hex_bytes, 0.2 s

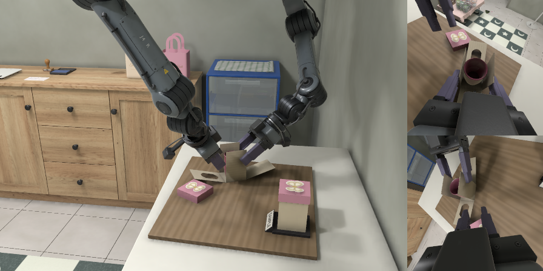R 33 500 1037, 38 77 52, 50 30 -81, 28. L 112 537 1151, -74 64 -21, -27 0 96, 66. Base. Camera 619, 0 38 93, 100 0 0

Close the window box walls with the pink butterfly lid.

7988107FA7AF6AA7234808008008008008008004C2800800800
